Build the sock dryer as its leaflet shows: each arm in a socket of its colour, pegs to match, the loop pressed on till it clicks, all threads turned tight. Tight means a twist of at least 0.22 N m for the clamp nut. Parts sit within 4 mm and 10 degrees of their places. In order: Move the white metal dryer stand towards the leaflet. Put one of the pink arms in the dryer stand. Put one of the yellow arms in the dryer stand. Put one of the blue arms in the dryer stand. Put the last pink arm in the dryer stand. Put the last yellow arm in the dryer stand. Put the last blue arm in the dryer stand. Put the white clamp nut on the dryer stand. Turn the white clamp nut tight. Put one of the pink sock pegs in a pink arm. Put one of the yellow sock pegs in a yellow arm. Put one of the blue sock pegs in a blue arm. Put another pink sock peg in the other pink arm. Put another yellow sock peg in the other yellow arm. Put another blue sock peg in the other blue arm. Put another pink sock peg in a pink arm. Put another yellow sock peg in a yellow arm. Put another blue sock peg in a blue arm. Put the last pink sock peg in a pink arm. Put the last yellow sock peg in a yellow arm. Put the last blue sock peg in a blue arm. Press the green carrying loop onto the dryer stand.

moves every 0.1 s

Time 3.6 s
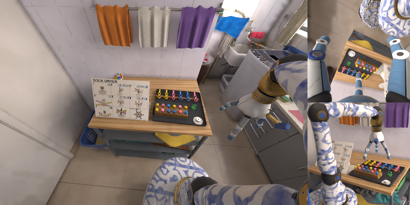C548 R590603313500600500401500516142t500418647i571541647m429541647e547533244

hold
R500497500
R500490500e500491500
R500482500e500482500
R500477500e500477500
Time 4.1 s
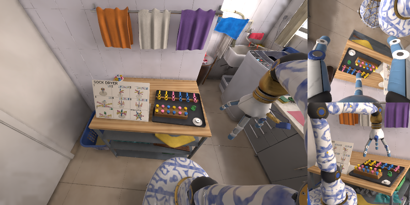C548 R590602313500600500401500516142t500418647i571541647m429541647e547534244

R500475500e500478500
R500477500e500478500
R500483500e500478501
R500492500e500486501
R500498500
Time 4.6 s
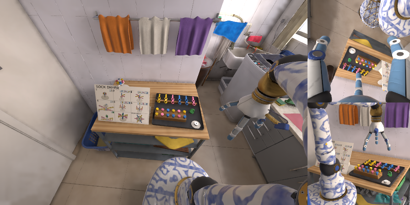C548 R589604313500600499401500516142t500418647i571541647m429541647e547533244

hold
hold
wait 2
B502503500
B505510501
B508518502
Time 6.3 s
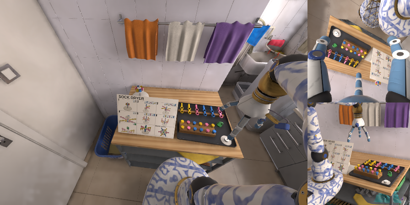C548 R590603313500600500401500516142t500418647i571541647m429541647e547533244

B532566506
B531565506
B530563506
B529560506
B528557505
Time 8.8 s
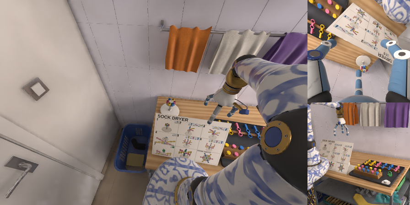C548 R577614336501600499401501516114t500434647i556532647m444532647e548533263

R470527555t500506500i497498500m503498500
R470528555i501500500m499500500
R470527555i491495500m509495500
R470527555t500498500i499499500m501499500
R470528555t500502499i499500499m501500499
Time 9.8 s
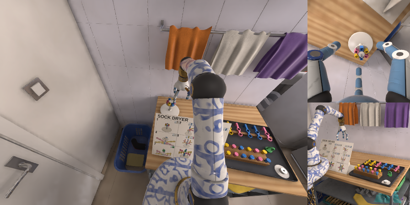C548 R545645393500600499401500515099t500442647i549529647m451529647e542559315

R480525538
R487520525
R493515513
R498509505
R500504502
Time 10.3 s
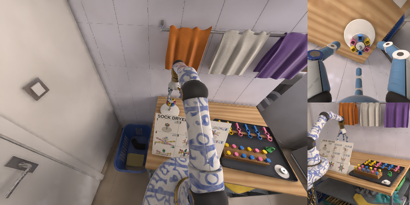C548 R539655405500600499401500515100t500442647i550529647m450529647e539573325

R500501501
hold
hold
hold
R499506499
R498513498
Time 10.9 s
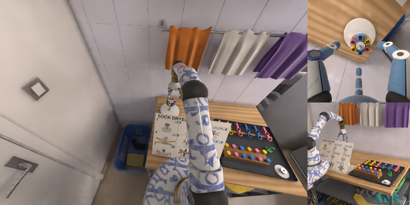C548 R539656405500600500401500515100t500442647i550529647m450529647e539573325

R497520498
R497524499e494508504
R498527499
R499525500
R500519500
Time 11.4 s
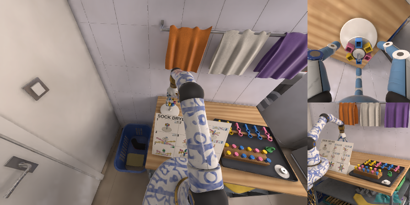C548 R538668404500600500401500515100t500442647i550529647m450529647e538577327

R500512500
R500506500
hold
hold
Rt500502500i499499500m501499500
Rt500508500i494496500m506496500
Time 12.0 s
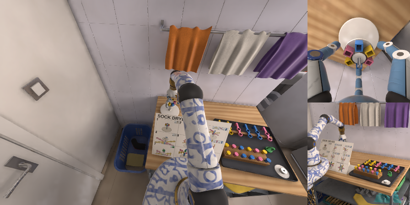C548 R538671404500600500401500515100t500442647i550529647m450529647e538578328

Rt500511500i491494500m509494500
Rt500510500i490494500m510495500
Ri490494500m510494500
Rt500507500i490494500m510494500
Rt500511500i497499500m511494500
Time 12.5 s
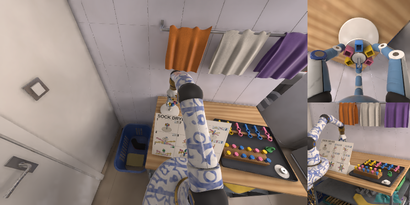C548 R537671404500600500401500515072t500455647i539522647m463521647e538578328

Rt500505499i499500499m501500499
Rt500510498i485492496m514492496
Rt500520494i471483489m527484489
Rt500528491i462478484m536478483
Rm535479484
Rm535480484
R500497500t500527491i464480485
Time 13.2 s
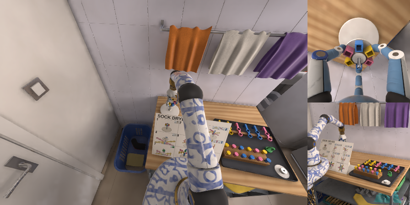C548 R538672404500600500401500515068t500458647i537522646m465521646e537578328

R500494500
R500489500500500500500
R500484500
R500478499
R500474499
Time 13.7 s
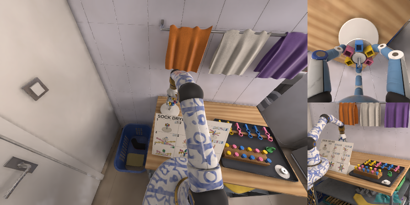C549 R538669404500600500401500515068t500458647i537522647m464521647e538577327

R500470499
R500476499
hold
hold
R500492499
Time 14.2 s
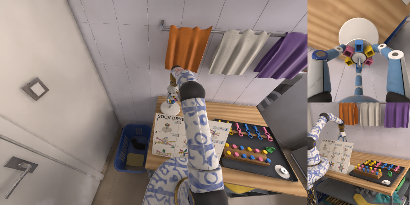C549 R538663404500600500401500515068t500458647i537522647m464521647e538575326

hold
R501491498
R503491497
R507491495
R513490492
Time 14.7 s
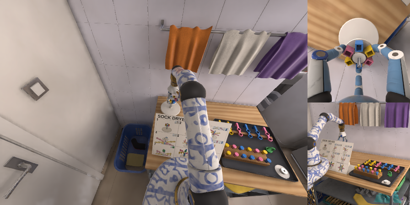C549 R539663403500600500401500515068t500458647i537522647m464521647e538574325

R519489489
R526488485
R532488483
R535489481
R535490481
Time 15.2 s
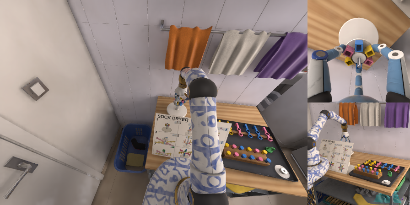C549 R553662397500600500401500515068t500458647i537522647m464521647e545567321

R535490481499500500500
R535489481
R536490481
R535490481
R534492481e512492493
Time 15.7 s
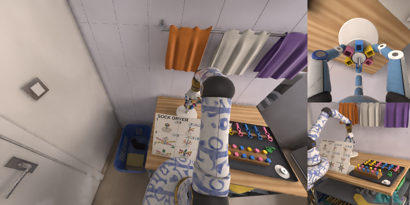C549 R571661387500600499401500515068t500458647i537522647m464520647e553561316

R533493482500499500500
R528495485
R522497488
R513497492
R506498495
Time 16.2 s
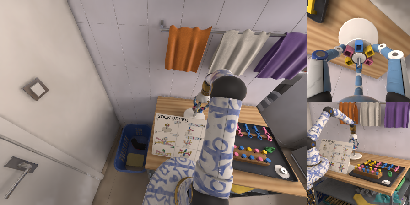C549 R585663381499600499401500514068t500458647i537522647m464520647e559560314

R501498497
R500499499
R500502499
R500505499
R499507499
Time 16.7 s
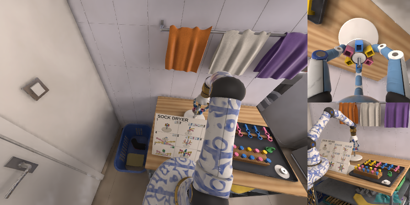C549 R585668381499600499401500514068t500458647i537522647m464520647e560562316

R499505499
R500502498
R500498498
R500495498
hold
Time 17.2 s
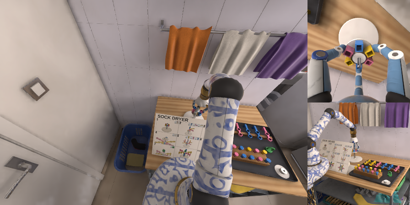C549 R585672381499600499401500514068t500458647i537522647m464521647e560564317

hold
R500502498t500514497i481489495m519489495
Rt500499500i500500501m501500500
Ri501500500m499500500
R500501499t500499500i501501500m499501500
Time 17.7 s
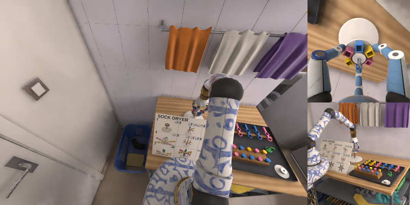C548 R585672381499600500401500514073t500456647i539523647m462522647e561564318

Rt500498500i501501500m499501500
Rt500497500i502501500m499501500
Rt500492500i507503500m493504500
Ri506503500m492505500
Rm494503500
Rm498501500
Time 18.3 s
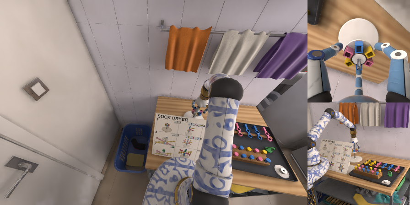C548 R585672381500600499401500514089t500448647i545526647m454526647e561564318

hold
hold
R500491500
R500480500
R500468499
R500463499
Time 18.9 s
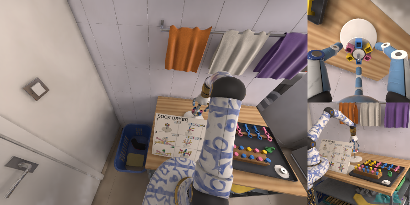C548 R585665381500600500401500514089t500448647i545526647m454526647e560561315

R500471500
R500485500
hold
R500500500
hold
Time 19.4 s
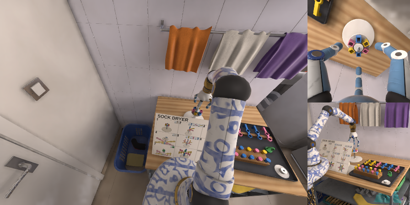C548 R585657381500600499401500514089t500448647i545526647m454526647e559558312

hold
hold
B500498500
B500489500
B500477500
B499466500
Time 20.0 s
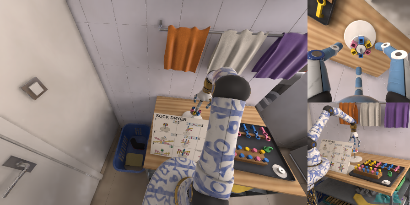C549 R586657381500600499401500514089t500448647i545526647m454526647e560558312

B499457500
B499451500
B499448500
B499448500
B499451500
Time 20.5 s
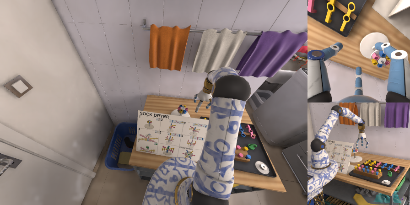C548 R585657381499600499401500514089t500448647i545526647m454526647e559558313

B499458500
B499468500
B500479500
hold
hold
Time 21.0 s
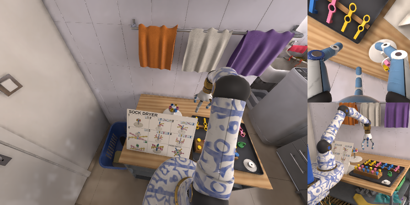C548 R585657381499600499401499514089t500448647i545526647m454526647e559558313

hold
hold
hold
hold
R500500500500501500500t500501500
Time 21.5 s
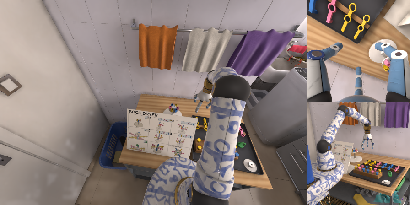C548 R585657381500600499401500514089t500448647i545526647m454526647e559558313

R503501499500507500500t500506500i496497500m505497500
R507503498500516500500t500512500i491494500m510494500
R512506496500530500500t500512500i491494500m510494500
R517509494500542500500t500512500i490494500m510494500
R519511493499550500500t500512500i489494500m511494500
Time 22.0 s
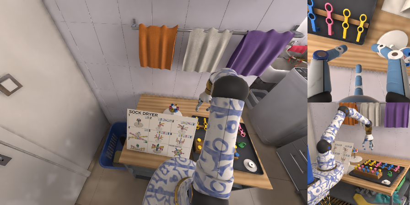C548 R590659379499600500415500553065t500461647i536521647m464520647e559559314

R520511492499553500500t500507500i489494500m511494500
R521512492500554500500t500505500i494497499m505497499
R522512492500554500500t500501500m502499499e497509509
R522512493500553500500t500507498i493496497m507496497
R521512494500553500500t500502500i498499500m502499500
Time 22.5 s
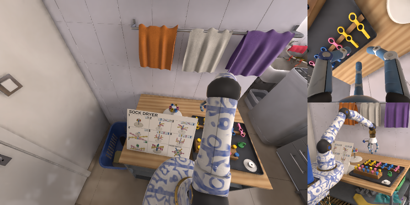C548 R601666375499600500496500600044t500471646i526515646m474515646e559564318

R522513492500554500500t500504499i495497499m504498499
R522513492499555500500t500508498i490494497m509495497
R521514492499555500500t500499501i501501501m499500501
R521514493500554499500
R521515493500553499500e500518511
